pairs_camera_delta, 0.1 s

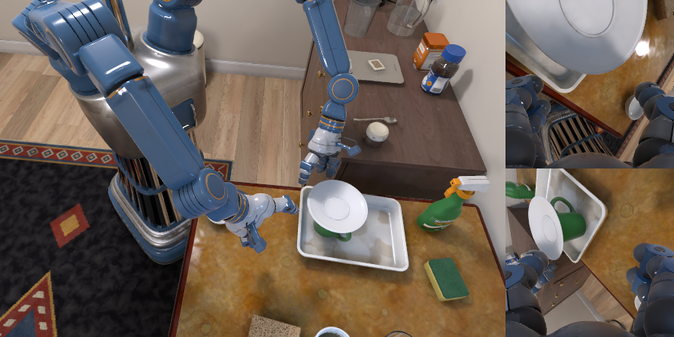R 39 116 719, 59 34 74, -75 57 34, 86, tips 0 -55 116, 15 53 118, -16 53 118. L 163 9 852, -23 91 35, -62 15 -77, 93, tips 0 59 116, 15 -57 118, -15 -57 118. Camera 1568, 6 -58 -81

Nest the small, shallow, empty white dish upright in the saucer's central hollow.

R: position x=-29 y=+9 z=-22 rotation rx=+0.1 ry=-0.2 rz=+0.0 grip=+2 thumb thumb_x=+0 thumb_y=-1 thumb_z=+0 index index_x=+0 index_y=+1 index_z=+0 middle middle_x=+0 middle_y=+1 middle_z=+0 | L: position x=-32 y=+5 z=-1 rotation rx=+0.5 ry=+5.9 rz=+1.3 grip=+3 thumb thumb_x=+0 thumb_y=+2 thumb_z=+0 index index_x=+0 index_y=-2 index_z=+0 middle middle_x=+0 middle_y=-2 middle_z=+0
